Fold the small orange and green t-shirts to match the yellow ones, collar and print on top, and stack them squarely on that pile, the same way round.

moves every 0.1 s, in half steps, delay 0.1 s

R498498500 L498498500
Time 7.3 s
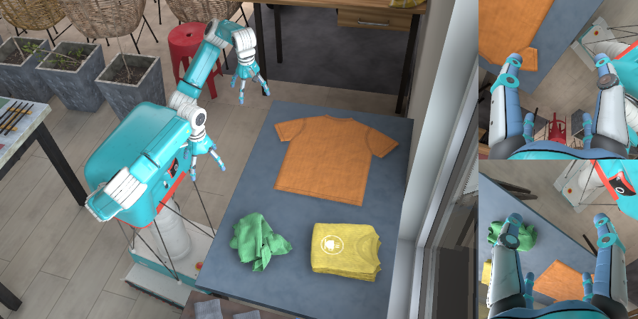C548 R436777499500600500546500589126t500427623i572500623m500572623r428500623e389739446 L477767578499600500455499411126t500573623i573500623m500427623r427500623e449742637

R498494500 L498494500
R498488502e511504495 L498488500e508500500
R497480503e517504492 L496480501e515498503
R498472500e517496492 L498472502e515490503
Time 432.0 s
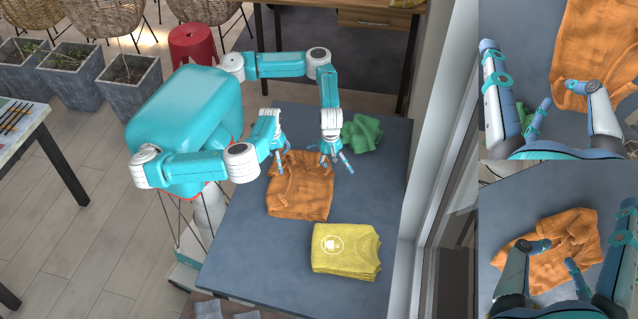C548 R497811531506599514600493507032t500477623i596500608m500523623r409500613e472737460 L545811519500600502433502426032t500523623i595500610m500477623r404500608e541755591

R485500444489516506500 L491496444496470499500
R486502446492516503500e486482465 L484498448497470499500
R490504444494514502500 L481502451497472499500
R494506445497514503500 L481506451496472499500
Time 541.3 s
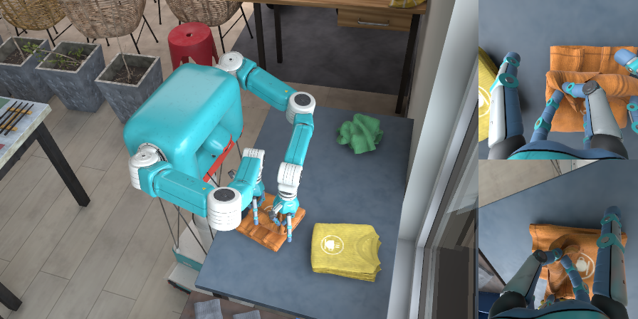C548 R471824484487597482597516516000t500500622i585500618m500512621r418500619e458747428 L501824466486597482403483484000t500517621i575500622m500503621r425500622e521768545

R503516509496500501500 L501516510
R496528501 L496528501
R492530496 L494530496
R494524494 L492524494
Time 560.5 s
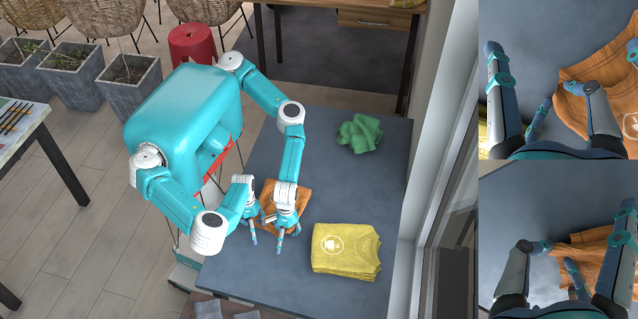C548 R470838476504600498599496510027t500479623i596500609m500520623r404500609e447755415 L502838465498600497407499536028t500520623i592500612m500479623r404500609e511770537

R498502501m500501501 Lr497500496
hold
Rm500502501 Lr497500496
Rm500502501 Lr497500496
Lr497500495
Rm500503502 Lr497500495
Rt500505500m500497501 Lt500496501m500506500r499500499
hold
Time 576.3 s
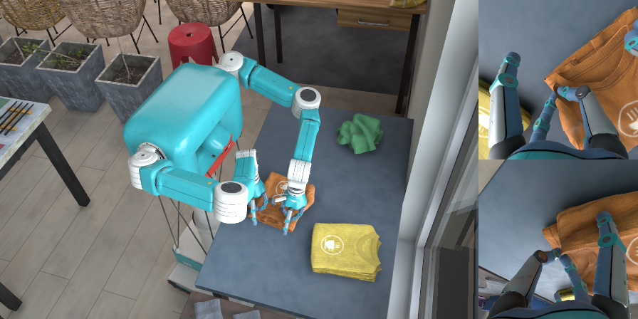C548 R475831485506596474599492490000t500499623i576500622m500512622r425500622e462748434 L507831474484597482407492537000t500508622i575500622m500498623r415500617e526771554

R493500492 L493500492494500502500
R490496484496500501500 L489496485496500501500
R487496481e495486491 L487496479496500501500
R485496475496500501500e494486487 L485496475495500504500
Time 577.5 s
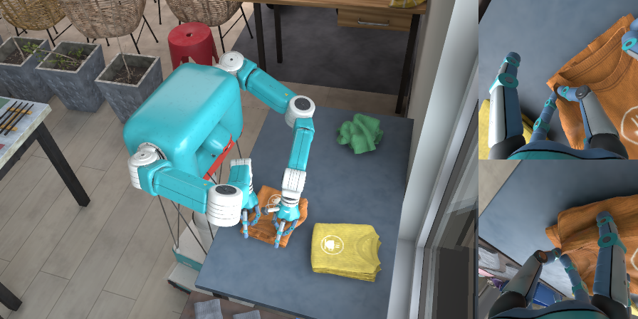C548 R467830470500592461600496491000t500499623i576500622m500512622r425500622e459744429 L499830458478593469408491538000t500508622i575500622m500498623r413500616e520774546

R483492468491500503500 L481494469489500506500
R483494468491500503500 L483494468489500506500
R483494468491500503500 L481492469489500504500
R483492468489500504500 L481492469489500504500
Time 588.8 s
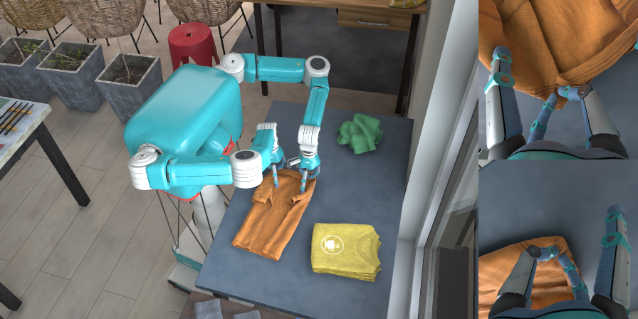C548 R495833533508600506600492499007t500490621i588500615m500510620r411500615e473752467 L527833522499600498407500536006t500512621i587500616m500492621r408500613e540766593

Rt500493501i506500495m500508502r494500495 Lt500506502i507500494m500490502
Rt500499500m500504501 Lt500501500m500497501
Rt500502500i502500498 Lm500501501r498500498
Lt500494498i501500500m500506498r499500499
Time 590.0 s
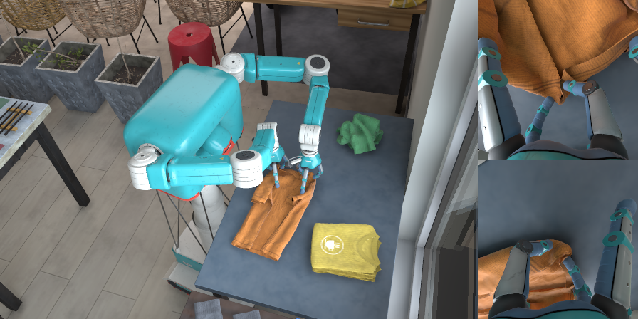C548 R496834536510599508600490499027t500480623i594500610m500521623r403500608e473753468 L528834525499600498406500535025t500519623i596500609m500481623r404500609e540767595

R507502521506500498500e499528504 L510504522
R507500521507500496500m500499500 L508502525
R509496520509500495500 L510496522500500500500
R507498521511500496500 L508500523
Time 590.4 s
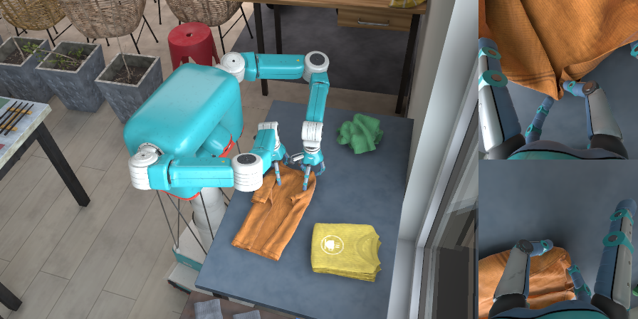C548 R498835540512599513599488499027t500480623i594500610m500521624r403500608e473757468 L530835529499600497406500535026t500520623i596500608m500481623r404500608e539766600

R507496521511500494500 L510500522
R506496517507500496500 L506498519
R502496512506500498500 L503498514
L503498508
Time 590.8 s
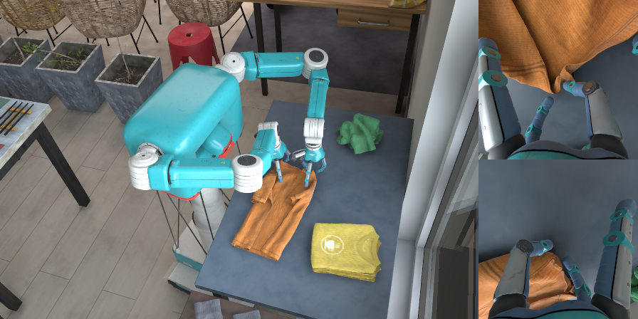C548 R500835544514597519599486498027t500480623i594500610m500520624r403500608e473759468 L532836534499600497407500535026t500520623i596500608m500481623r404500608e539766604

R501496502
hold
L498496501
Rt500496500m500504499 L498494501t500504500m500496500
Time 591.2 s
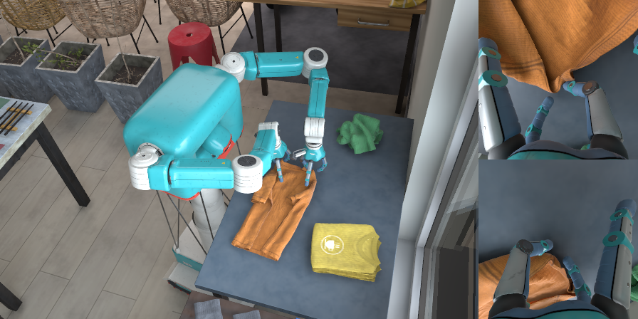C548 R500835544515597520599486498027t500480623i594500610m500520624r403500608e473760468 L532836534499600497406500535026t500520623i596500608m500481623r404500608e539766605

R494486500t500495500 L499484498t500505500m500495500
R490474497499500504500m500504500 L503472497502502499500
R487460494498500507500 L504460494502504499500
R482454489499500509500 L506452492501506497500
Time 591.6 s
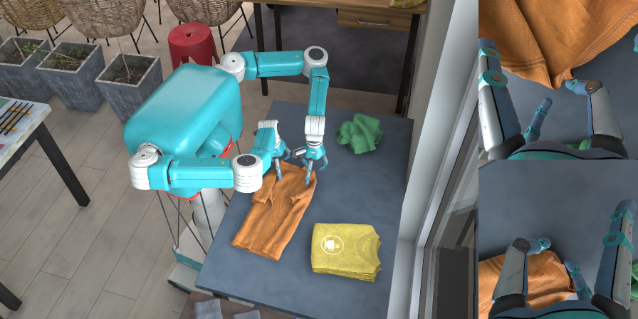C548 R499831544513597520599488498035t500475623i594500610m500524623r403500608e473758468 L533832534499600498407500536034t500524623i596500608m500476623r404500608e539764605

R475456481497502510500 L501454489503508497500m500499500
R471460470495504510500 L496460482504510499500
R466468455492506507500 L490468472502512499500
R461476441489508506500e492468458 L486476465500512500500
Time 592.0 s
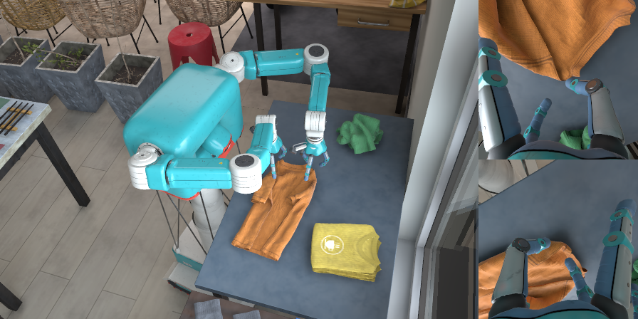C548 R493822539506598517600494496036t500475623i594500610m500524623r403500608e473753463 L533823530500600500409500542036t500524623i596500608m500475623r404500608e540759602

R458482432489508506500e490466451 L480482460500512500500
R457484424489508506500 L479484457500514500500
R460486421489508504500 L478488455500514500500
R463492422489508504500 L479492457500514500500
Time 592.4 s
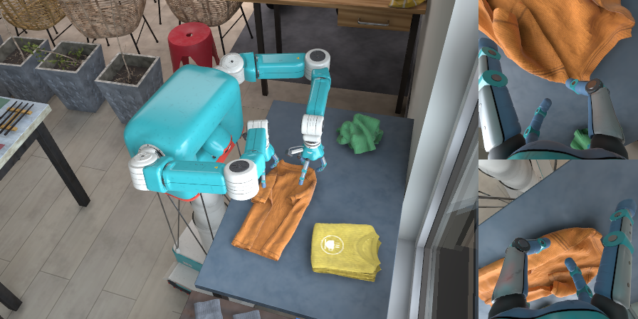C548 R484819523504600509599497490036t500475623i594500610m500524623r403500608e470746452 L529820521500600500414500551036t500524623i596500608m500475623r404500608e540759593

R465496423491508505500 L476496462499518498500
R468498424495508504500 L473498465499520498500
R469498426496508501500 L468498467500520500500
R469498426496506501500 L464498470500520500500
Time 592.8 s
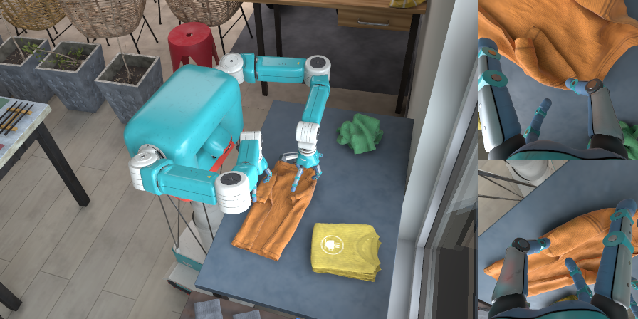C548 R477819506502600504599499484036t500475623i594500610m500524623r403500608e465743439 L524820513500600500421500562036t500524623i596500608m500475623r404500608e540759584

R470498426494506502500 L464498474500520500500
R472498423494508502500e455484441 L464500476500520500500
R472498423496508501500 L465500478498518501500
R472498425498508501500 L466500482498518501500
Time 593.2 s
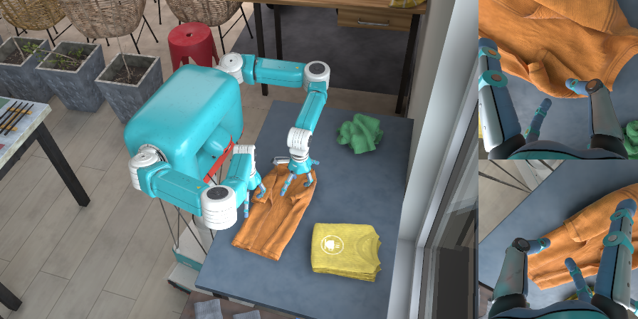C548 R471819490501600500598499479036t500475623i594500610m500524623r403500608e456741426 L517820507500600500432500573036t500524623i596500608m500475623r404500608e538760576

R475498426498508501500 L468504488500518500500
R478500429498508501500 L471506489500516500500
R481500439500506500500 L476506491500512500500
R485500450500504500500 L479504494499510498500
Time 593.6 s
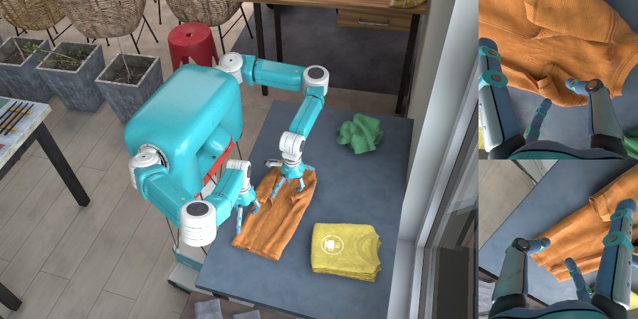C548 R466819474500600500596500473036t500475623i594500610m500524623r403500608e442740413 L511821503500600500441500581036t500524623i596500608m500475623r404500608e536761571

R487500462500504500500 L485502499499508498500
R491498473 L489502499500506500500
R495498487 L494500500
hold
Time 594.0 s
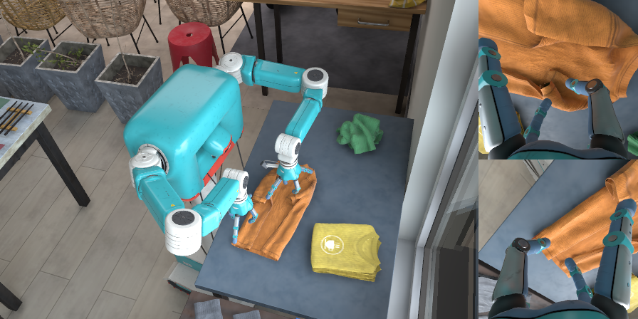C548 R463819467501600500596500471036t500475623i594500610m500524623r403500608e433740407 L508823503500600500446500584036t500524623i596500608m500475623r404500608e536761569

hold
hold
R498496501 L502504495500508500500
L509512489500514500500
L510520486500520500500
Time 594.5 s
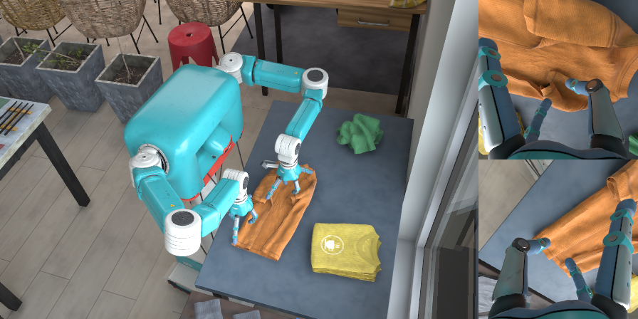C548 R463819467500600500596500471036t500475623i594500610m500524623r403500608e433740407 L508823502500600500447500585036t500524623i596500608m500475623r404500608e535762568

L509522484500524500500
L506526487498520501500
L506528492497512499500
L502526495499506498500
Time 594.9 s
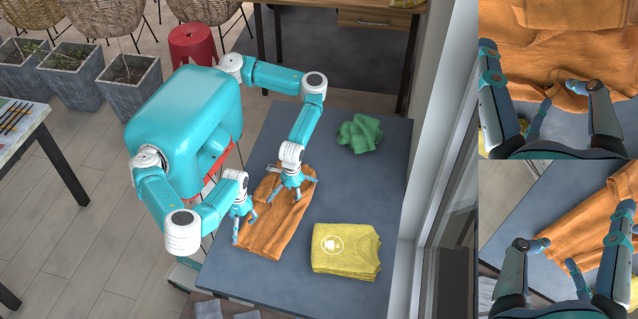C548 R463819467500600500596500471036t500475623i594500610m500524623r403500608e433740407 L510828499499600500461500592036t500524623i596500608m500475623r404500608e534765566

L499520496500504500500
L497510499
hold
hold
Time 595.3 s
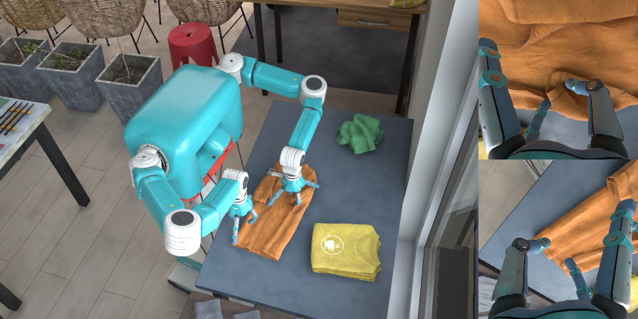C548 R463819467500600500596500471036t500475623i594500610m500524623r403500608e433740407 L511833498500600500464500593036t500524623i596500608m500475623r404500608e534767565

hold
Lt500495500m500504500
Lt500494500m500505500
Lt500494500
Lt500494500m500505500
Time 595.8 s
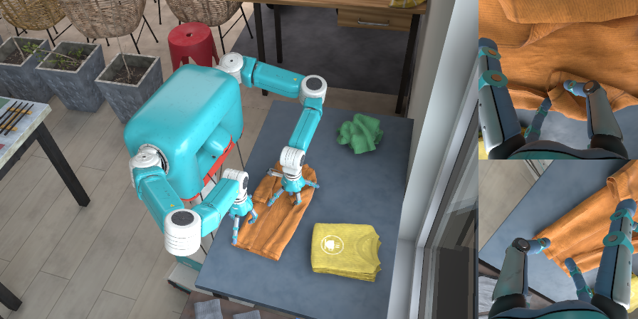C548 R463819467500600500596500471036t500475623i594500610m500524623r403500608e433740407 L511833498500600500464500593028t500520624i596500608m500478623r404500608e534767565

Lt500494500m500505500
Lt500494500m500505500
Lt500494500m500505500
Lt500494500m500505500
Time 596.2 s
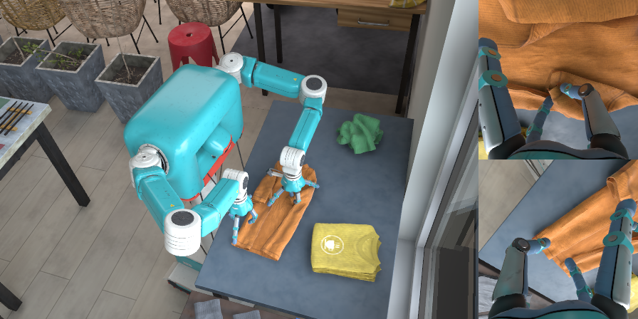C548 R463819467500600500596500471036t500475623i594500610m500524623r403500608e433740407 L511833498500600500464500593016t500513624i596500608m500484623r404500608e534767565

Lt500494500m500505500
Lt500494500m500505500
Lt500494500m500506500
Lt500494500m500506500
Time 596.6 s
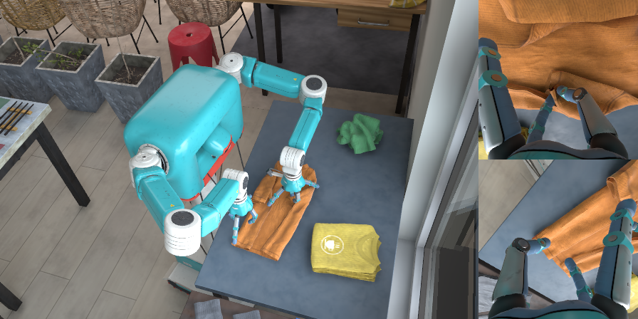C548 R463819467500600500596500471036t500475623i594500610m500524623r403500608e433740407 L511833498500600500464500593003t500506624i596500608m500489623r404500608e534767565

Lt500494499m500506499
Lm500508500
Lt500496498m500509500
Lt500483490i498500502m500522486r502500502
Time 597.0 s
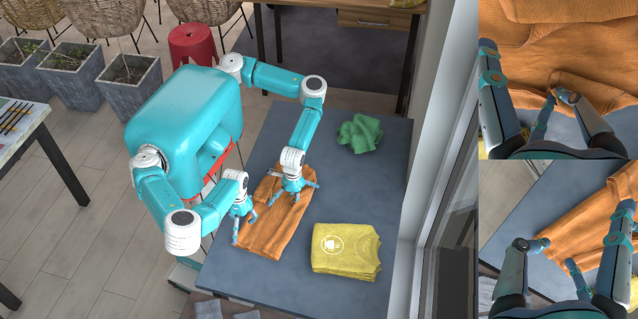C548 R463819467500600500596500471036t500475623i594500610m500524623r403500608e433740407 L511833498500600500464500593000t500504625i596500608m500491626r404500608e534767565

Lt500472479i495500504m500537467r504500504
Lt500464468m500544449r505500504
Li495500504m500545450r505500504
Li495500504m500545451r505500504
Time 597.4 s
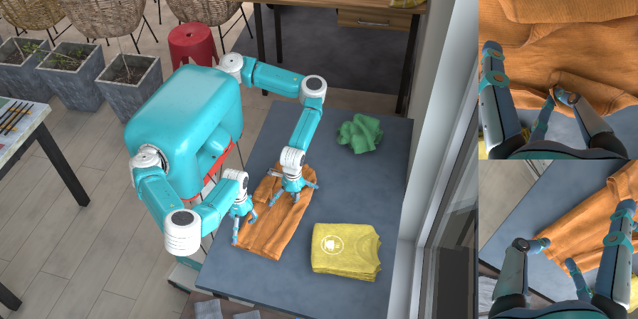C548 R463819467500600500596500471036t500475623i594500610m500524623r403500608e433740407 L511833498500600500464500593000t500501624i592500612m500490626r408500612e534767565

Li495500504r505500504
Li494500504r506500504
Li494500504r506500504
Li494500504
